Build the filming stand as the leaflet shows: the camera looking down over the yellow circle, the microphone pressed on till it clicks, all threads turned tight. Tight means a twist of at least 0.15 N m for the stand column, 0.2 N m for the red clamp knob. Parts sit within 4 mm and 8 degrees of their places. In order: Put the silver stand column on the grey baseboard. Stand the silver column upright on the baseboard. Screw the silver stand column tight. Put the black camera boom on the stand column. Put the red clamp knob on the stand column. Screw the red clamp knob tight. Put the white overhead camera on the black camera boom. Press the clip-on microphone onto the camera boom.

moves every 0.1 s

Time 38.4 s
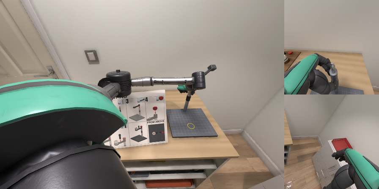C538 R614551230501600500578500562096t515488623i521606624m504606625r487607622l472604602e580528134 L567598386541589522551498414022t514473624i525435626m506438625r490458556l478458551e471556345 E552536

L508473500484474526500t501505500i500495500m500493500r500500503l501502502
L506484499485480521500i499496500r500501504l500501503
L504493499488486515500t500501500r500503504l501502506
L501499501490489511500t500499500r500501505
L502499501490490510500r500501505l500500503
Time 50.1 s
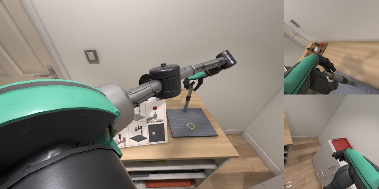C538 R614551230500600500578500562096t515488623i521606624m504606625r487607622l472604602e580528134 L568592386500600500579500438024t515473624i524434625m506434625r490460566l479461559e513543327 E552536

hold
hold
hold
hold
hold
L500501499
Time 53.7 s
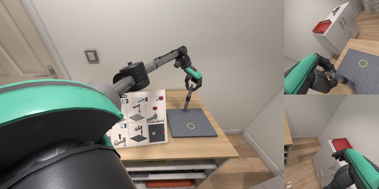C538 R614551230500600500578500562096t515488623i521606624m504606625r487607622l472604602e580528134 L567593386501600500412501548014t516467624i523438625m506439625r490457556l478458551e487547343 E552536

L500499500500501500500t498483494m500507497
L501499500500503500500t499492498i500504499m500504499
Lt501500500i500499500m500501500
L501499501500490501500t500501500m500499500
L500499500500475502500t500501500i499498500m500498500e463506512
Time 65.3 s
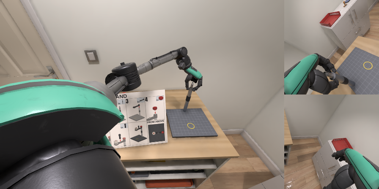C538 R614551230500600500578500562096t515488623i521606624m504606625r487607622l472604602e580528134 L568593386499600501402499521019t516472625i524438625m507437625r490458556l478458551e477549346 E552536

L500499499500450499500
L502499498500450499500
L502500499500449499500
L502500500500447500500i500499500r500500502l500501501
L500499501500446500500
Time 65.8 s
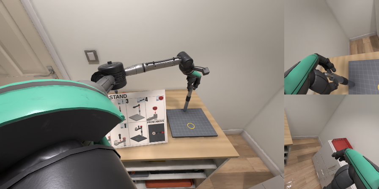C538 R614551230500600500578500562096t515488623i521606624m504606625r487607622l472604602e580528134 L568593386500600499421500438023t516472624i524435625m507435625r490458557l478459551e466548347 E552536

L501499501500443500500l500500501
L501499500500441501500
L501499500500440501500e550499490
L500499500501440502500
L500499500501441502500r500501502l501501502
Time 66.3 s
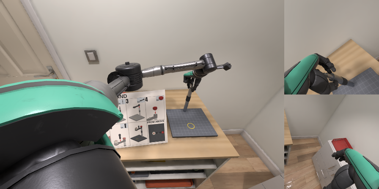C538 R614551230501600500578500562096t515488623i521606624m504606625r487607622l472604602e580528134 L568593386502600499500499400023t516473624i524435625m507435625r490458558l478459552e485548344 E552536

L500500498500444502500
L500500498499453501500l501501502
L499500498499463501500m500499500r500500502l500501504
L499500498500472501500i500499500
L499500497500484501500r500500502l500500503
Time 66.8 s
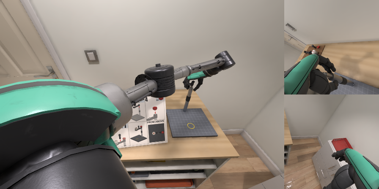C538 R614551230501600500578500562096t515488623i521606624m504606625r487607622l472604602e580528134 L568593386501600500576499435023t516472624i524434625m507434625r490459562l478461557e511545329 E552536

Lt499500500r500500502
Lr500500502l500500502
Lr500500502
Lr500500502
hold
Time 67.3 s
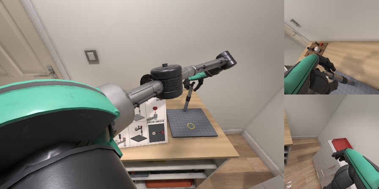C538 R614551230500600500578500562096t515488623i521606624m504606625r487607622l472604602e580528134 L568593386501600500579499438024t515472624i524434625m507433625r490459565l478461559e514544327 E552536

Lt500499500i500503500m500502500r500500502l501500500
L500499500500501501500t500497500i500504500m500504500
L499499500500502500500i500504500
L500499500500503500500t500497500i500505500m500499500
L500500500500503500500t500498501i500505500
L500500500500503500500t500497501i500501500
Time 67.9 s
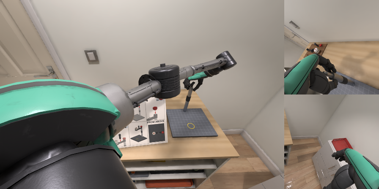C538 R614551230500600500578500562096t515488623i521606624m504606625r487607622l472604602e580528134 L568593386500600500577500436018t515470624i524438626m507435625r490459566l479461559e512544328 E552536

L500500500500507500500t500496500
L500500500499518500500t500497499i499504499m500502500r500500499e473505521
L499500500499531500500t500493497i499507498m500504499r500500497l500500498
L498500500499543500500t501489496i498509497m499507498
L498500500499552499500t501486495i498508497r500500497l501500497
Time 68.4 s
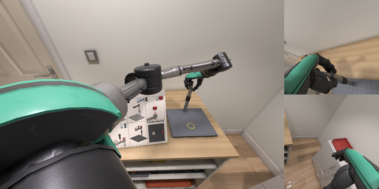C538 R614551230500600500578500562096t515488623i521606624m504606625r487607622l472604602e580528134 L568593386500600499546500411014t516467624i524441625m506436625r490459564l479461558e497547339 E552536

L498499500499557499500t500485495i498508498m500506498r500500497e440502524
L498499500499558499500t500483494i499509497l501500498
L498500500499558499500r499500497l500500498
L498500500499557499500l500500498
L498500501499556499500i498508497m499506497r500500497l500500498e467497505
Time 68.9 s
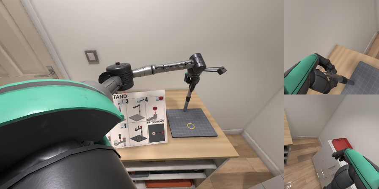C538 R614551230500600500578500562096t515488623i521606624m504606625r487607622l472604602e580528134 L568594385499600499450498414013t516467624i525441625m507436625r490460560l479461554e471549347 E552536

Re499499499 L498499502499555499500
L498499502499553499500t499484495r500499498l500499498
L498499503499551499500
L499499503499551499500
L499499504499552499500r500499499l500499499
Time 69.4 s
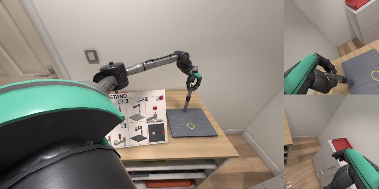C538 R614551230500600500578500562096t515488623i521606624m504606625r487607622l472604602e580528134 L567593385497600500401497488013t516466624i524441625m506436624r490459558l479460552e469549347 E552536

L500499503499549499500
L500500503499543499500
L501499502499530499500t498485494r499499499
L501499502499515499500
hold
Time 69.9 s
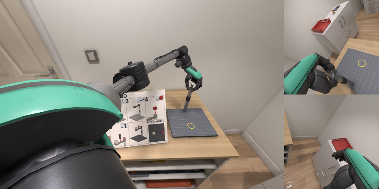C538 R614551230501600500578500562096t515488623i521606624m504606625r487607622l472604602e580528134 L567593386498600500412499547013t516466624i524441625m506436624r490458556l478459551e488547343 E552536

hold
hold
L500500500500500500500
hold
hold
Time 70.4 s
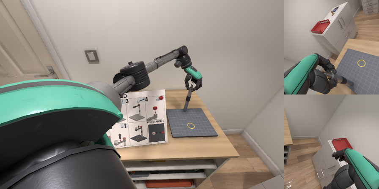C538 R614551230500600500578500562096t515488623i521606624m504606625r487607622l472604602e580528134 L566593385499600500413499549013t515466623i524441625m506436624r490458556l478459551e488547343 E552536

L501500501
L500500500
hold
hold
hold
Lt499486495
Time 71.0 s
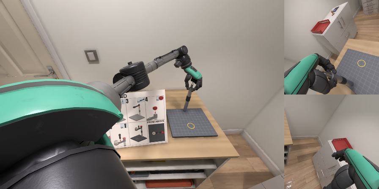C538 R614551230500600500578500562096t515488623i521606624m504606625r487607622l472604602e580528134 L566593385499600500413499549013t515466623i524441625m506436624r490458556l478459551e488547343 E552536

L501499502500502500500t499493498i499503499m500503499
L502499503t500501500i500499500m500500501
L502499503500491500500m500499500
L501499502501478500500t499501500i500499500m500498500
L500500501501465500500t499501500i500499500m500497500
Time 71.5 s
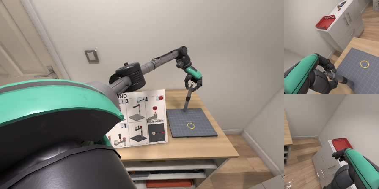C538 R614551230500600500578500562096t515488623i521606624m504606625r487607622l472604602e580528134 L567593386499600500405499533018t515469624i525438625m506434625r490458556l478459551e483548344 E552536

L500500501501456500500m500499500
L500500500501450499500i499500499m500501499
L501499499501449499500m500503499e469494504
L501500499500450499500
L501499500500449500500
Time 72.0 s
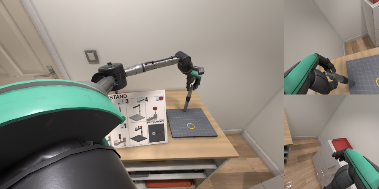C538 R614551230500600500578500562096t515488623i521606624m504606625r487607622l472604602e580528134 L567594386499600500413499450019t514471624i524437625m506436624r490458556l478459551e466549347 E552536

L501500501501447500500i500501500
L501499501501444500500
L501500500501441500500t500499499
L501500500501440501500
L501499500501440501500
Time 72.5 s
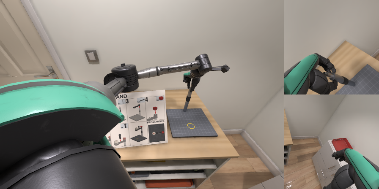C538 R614551230501600500578500562096t515488623i521606624m504606625r487607622l472604602e580528134 L567593386500600500494500400020t513472624i524438625m506436624r490458556l478459551e478550345 E552536

L501499500500441501500t501497499
L500500499500443501500t502497499
L500501499500450502500t502496499
L499500499500460502500
L499500498499469502500
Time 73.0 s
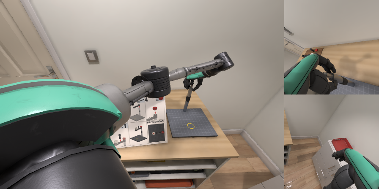C538 R614551230500600500578500562096t515488623i521606624m504606625r487607622l472604602e580528134 L567593387500600500571500429019t514471623i524438625m506436624r490458556l478459551e506547333 E552536

L498500498500481501500t502497500
Lt502496500
L499500500500498500500
hold
hold
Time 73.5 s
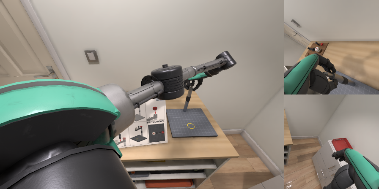C538 R614551230500600500578500562096t515488623i521606624m504606625r487607622l472604602e580528134 L568593386500600500579500439018t515470624i524438625m506436624r490458556l478459551e515544326 E552536

Lt500498499
L499500500500501500500t500502501i500499501m501502502r501502510l501502508
L499500500500502500500
L499500500500502500500t500502501i500499500m500503501
L500500500500502500500m500505500l500500502
L500500500500503500500m500506500
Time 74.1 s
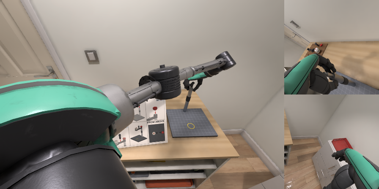C538 R614551230500600500578500562096t515488623i521606624m504606625r487607622l472604602e580528134 L567593386500600500577500437019t515472625i524437625m506439626r491460566l479461559e513545328 E552536

L500500500500504500500t500497499i500501500m500501499
L501500500500510500500t500492498i499503499m500503498r500500499l500500499
L501500500499522500500t501488497i499505499m500504497r500500497l500500497e469507523
L500500501499535500500t500492498i499503499l501500497
L499500501499547500500t500491498i500503499m500506497r499500497
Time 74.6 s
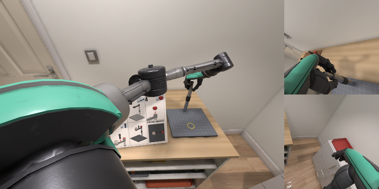C538 R614551230500600500578500562096t515488623i521606624m504606625r487607622l472604602e580529134 L567593386499600500562500421015t516469624i523439625m506439625r491460564l479461557e501548336 E552536

L500499500500554499500t500489497i500504499m500507497r499500497l501499498
L500499500499557499500t500487496r500500497l500500498e441502522
L500499500499558499500t500485496i499505499m499508497r500500497l500500498
L500500500499558499500t500484495i499506498m499509496r500499497l500500498
L500500500499558499500t500483495l500499498e459497507
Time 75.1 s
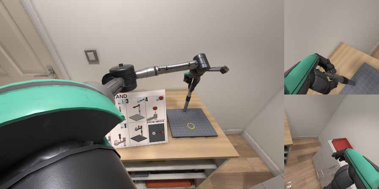C538 R614551230500600500578500562096t515488623i521606624m504606625r487607622l472604602e580529134 L568593386499600500472500404014t516469624i524440625m506440625r490460560l479460554e474550346 E552536

L500500500499557499500r500499497l500499498
L500499500499555499500
L499500500499553499500
L500500500499551499500r500499499l500499499
L500500500499551499500
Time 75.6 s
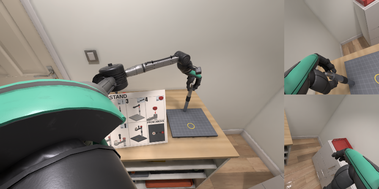C538 R614551230500600500578500562096t515488623i521606624m504606625r487607622l472604602e580529134 L567593385498600500405499467014t516468624i524439625m506439625r490459557l478459552e467550347 E552536

L500500500499552499500
L500500500499548499500
L500500500499541499500
L500499499500526499500
L500499499500511500500
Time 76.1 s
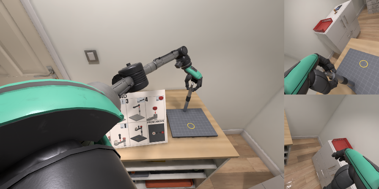C538 R614551230500600500578500562096t515488623i521606624m504606625r487607622l472604602e580529134 L567593386500600500412500547014t516469624i524440625m506440625r490458556l478458551e487548343 E552536

hold
hold
hold
L500499499500502500500t500490497i499504499m500506498
Lt500498500i500501500m500501500
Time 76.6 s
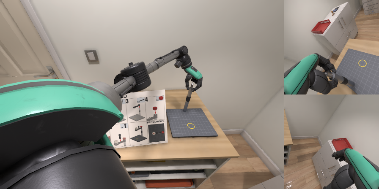C538 R614551230500600500578500562096t515488623i521606624m504606625r487607622l472604602e580529134 L567593386500600500413500549014t516469624i524440625m506440625r490458556l478458551e489547342 E552536

L500500500501490500500t500501500i500499500m500499500
L500500500501474500500t500501500i500498500m500498500e459509513
Re498496499 L499500500501461500500t500501500i500497500m500497500
L499500500500453500500t500502500i500497500m500497500
L500499500501449499500
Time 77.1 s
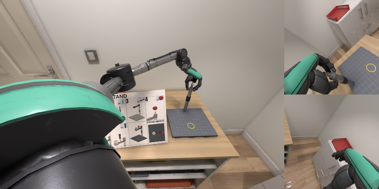C538 R614551230500600500578500562096t515488623i521606624m504606625r487607622l472604602e580527134 L567593386499600500400499505020t515472625i524436625m506436625r490458556l478458551e472549346 E552536

L501499499501449499500t500501500i500499500m500498500r500501501l500501501
L502499499501450499500r500500503l500501503
L502499500500448499500i500499500m500499500r500501504
L501499501500446499500l501502503
L500500501501443500500r500501505l501501505
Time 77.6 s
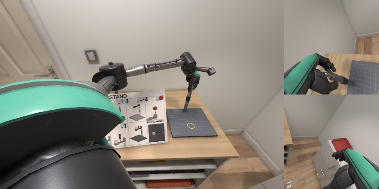C538 R614551230500600500578500562096t515488623i521606624m504606625r487607622l472604602e580527134 L567593385500600500434500425023t515473625i524435625m506434625r490459560l478460554e467549347 E552536

L500499501501441500500
L500499501501440501500r500500504l500500503
L501499500500440501500i500499501l500500502
L501500499500441501500r500500502
L500500499500444501500
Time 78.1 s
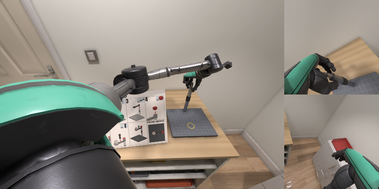C538 R614551230501600500578500562096t515488623i521606624m504606625r487607622l472604602e580527134 L568593386501600500530500405024t515473625i524433626m506434625r490459565l479461559e491550341 E552536

L499500499500452501500
L499500498500461501500
L499500498500472502500
L499500497
L499499498500496501500
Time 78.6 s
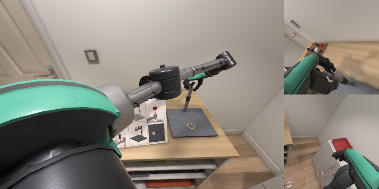C538 R614551230501600500578500562096t515488623i521606624m504606625r487607622l472604602e580527134 L568593386500600501578500437024t515473625i524433626m506434625r490460566l479461559e513545327 E552536

hold
hold
L500500500500501500500t500497500i500504500m500502500
L500500500500502500500t500494500i500507500m500505500
L500500500500503500500i500507500m500505500
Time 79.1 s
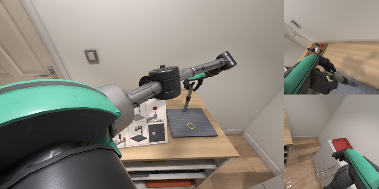C538 R614551230500600500578500562096t515488623i521606624m504606625r487607622l472604602e580527134 L568593386500600501578501438021t515471625i524436626m506435625r490460566l479461559e513545328 E552536

Lt500495500i500507500m500505500
L499500500500503500500t500496499i499504499m500502499
L500500500499506500500t501488496i498507497m500505497r500500498l500500498
L500500500499517500500t501481493i498509496m500507496r500500497l501500497e474505519
L500500500500529499500t501483494
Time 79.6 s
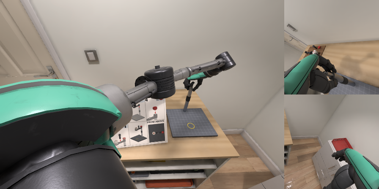C538 R614551230500600500578500562096t515488623i521606624m504606625r487607622l472604602e580528134 L567593386500600500573501431014t516468625i524439626m506438625r490460565l479461558e507547332 E552536

L499499500500543499500t501487496i498508498m500506498r500500497l501499497
L499499501500552499500t501485495i498508497m500507497r500500497
L499499501500557500500t501483495i498509497l500500498
L499499501500557500500t501482494m500507497r499500497l500500498e443499518
L499499501499558499500i498509497l500500498
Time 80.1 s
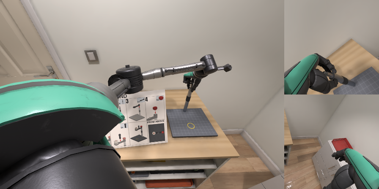C538 R614551230500600500578500562096t515488623i521606624m504606625r487607622l472604602e580528134 L567593386500600501490501401014t516468624i524440626m506439625r490460560l479460554e480550345 E552536

L499499501499558499500r500499497l500499498
L499500501499557499500
L499500501500555499500
L499499502499553499500t500482494r500499499l500499499
L499499502499551499500
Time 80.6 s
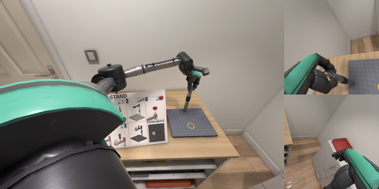C538 R614550230500600500578500562096t515488623i521606624m504606625r487607622l472604602e580528134 L567593385500600500412500453014t516468624i524439626m506439625r490459557l479459552e465550347 E552536

L500500502499550499500
L500500502499550498500i499510496r499499499l500500499
L500499502499548499500
L500499502500543499500
L501499501500534499500
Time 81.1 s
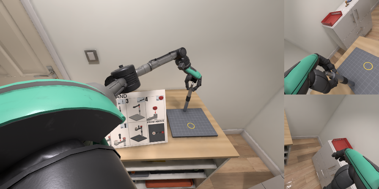C538 R614550230501600500578500562096t515488623i521606624m504606625r487607622l472604602e580528134 L567593386500600500406500533013t517467624i525439625m506439625r490457556l478458551e481550345 E552536

L500499500499519499500
hold
hold
L500499500t498483494
hold
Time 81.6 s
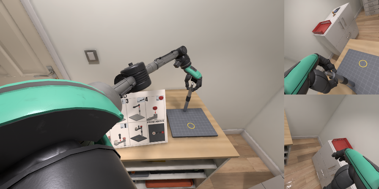C538 R614551230500600500578500562096t515488623i521606624m504606625r487607622l472604602e580528134 L567593386501600499412502548013t517467624i525439625m506439625r490457556l478458551e489548342 E552536

L500499500500501500500t499490497i498506498m500505498
L500499500500503500500t500498500i500501500m500501500
L501499500500499500500t501501500i500499500m500499500
L501500501501487501500t500501500i500499500m500499500e478504507
Re499498499 L500500500501475502500t500501500i500498500m500498500
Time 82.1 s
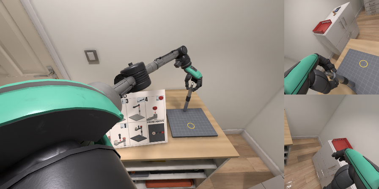C538 R614551230500600500578500562096t515488623i521606624m504606625r487607622l472604602e580529134 L567593386500600500410501544018t517470625i525438626m506438625r490457556l478458551e486548343 E552536

L499500499501463502500t499501500i500498500m500497500
L499500499501454500500t500502500i500497500
L500500499501450499500
L501499499500450499500t500501500m500499500r500501502l500501501
L502499499500449499500t499501500i499499500r501503503l501503503
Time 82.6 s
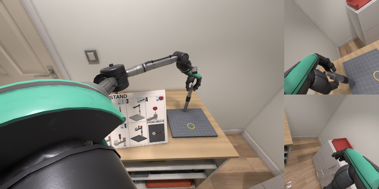C538 R614551230500600500578500562096t515488623i521606624m504606625r487607622l472604602e580528134 L567594386499600500405499470023t517472625i525434626m506435625r490458556l478459551e467550347 E552536

L501499500501448500500r500502506l501502505
L501500500501446500500r500501504
L501500500501443500500t499500500r500500503l500500502
L501499500501441500500r500500502l500499503
L501499500500440500500r500500502
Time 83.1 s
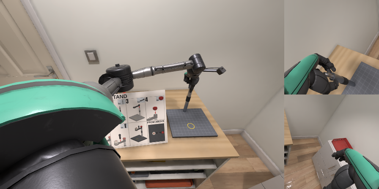C538 R614551230501600500578500562096t515488623i521606624m504606625r487607622l472604602e580528134 L568594386500600500469500405024t515473625i524433626m506434625r490460563l478461556e475550346 E552536

L500499499500440501500r500500502l500500502e556498485
L500500499500442502500r500500502
L500499499500445502500r500500502l500501501
L500500498500453501500l501500501
L499500498500462501500l501500501
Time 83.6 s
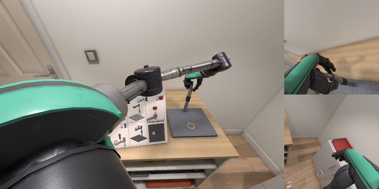C538 R614551230500600500578500562096t515488623i521606624m504606625r487607622l472604602e580528134 L568593386501600500560500420024t515473625i524433626m506434625r490460566l478461559e502548335 E552536

L499500498500472501500
L499500498500485501500
L499500498500495501500
hold
hold
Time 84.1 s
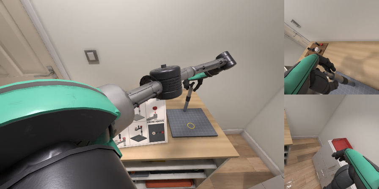C538 R614551230500600500578500562096t515488623i521606624m504606625r487607622l472604602e580528134 L567593386500600501579501438024t515473625i524433626m506434625r490460566l479461559e513544327 E552536

L500500500500501500500t500497500i500503500m500501500
L500500500500502500500t500494500i500506500m500505500
L500500500500503500500i500507499
L500500500500503500500t500499499i500507499m500505500
L499500500499503500500t500497499i500502500m500501500
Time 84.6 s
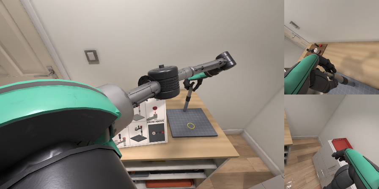C538 R614551230500600500578500562096t515488623i521606624m504606625r487607622l472604602e580528134 L567593386500600501576501436017t515470625i524439626m506438626r490460566l479461559e512545329 E552536

L500500500499506500500t501485495i498506498m500505497r500500499l500500499
L501500500500517500500t502473491i497510496m499510495r500500497l500500497
L500500500500529500500t503467486i497515494m499514493e459511527
Re499498499 L499499500500542499500t503469487m499515493r500500497l501500497
L498499501499550499500r500500497
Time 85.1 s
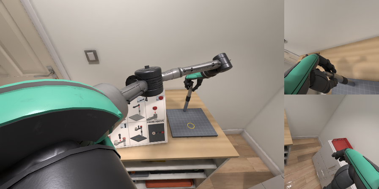C538 R614551230500600500578500562096t515488623i521606624m504606625r487607622l472604602e580528134 L568593386499600500555501416013t516467624i524440625m506438625r490460563l479461557e497549338 E552536

L498499501499548499500l501499498
L499499501500540500500t502470487r500500497l500500498
L500499501500531500500e470498510
L500499501500524499500t500470487m500513494r500499497l500500498
L500499501500521499500
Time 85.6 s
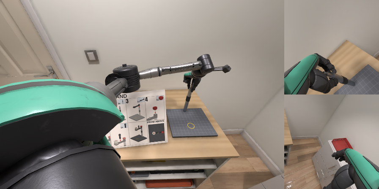C538 R614551230500600500578500562096t515488623i521606624m504606625r487607622l472604602e580528134 L568593386500600500484500401012t517467624i524440625m505439625r490460559l479460553e478550345 E552536

L500499502500520499500
L500499502500520500500t499470487r500499499l500499499
L500499502500520500500
L500499502500520500500
L500499502499520499500t497470487m501512494r499499499l500499499
